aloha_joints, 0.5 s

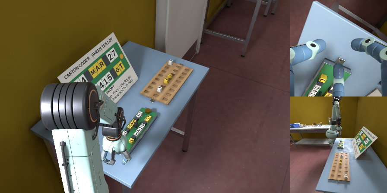R joints 51 11 133 9 32 -70, 199 -267 100, -1 0 -100, 98 20 -2, 44, tips 0 -30 146, 26 15 147, -26 15 146. Torso joints 283. Base. Camera -288 99 1049, 48 -52 -71, -74 -67 0
[0.888, 0.195, 2.325, 0.164, 0.552, -1.226, 0.31, 0.000, -0.030, 0.146, 0.026, 0.015, 0.147, -0.026, 0.015, 0.146, 0.283, 0.000, 0.000, 0.000]

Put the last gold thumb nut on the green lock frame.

[0.889, 0.196, 2.325, 0.162, 0.552, -1.226, 0.31, 0.000, -0.029, 0.146, 0.026, 0.014, 0.146, -0.025, 0.015, 0.146, 0.283, 0.121, 0.026, -0.002]
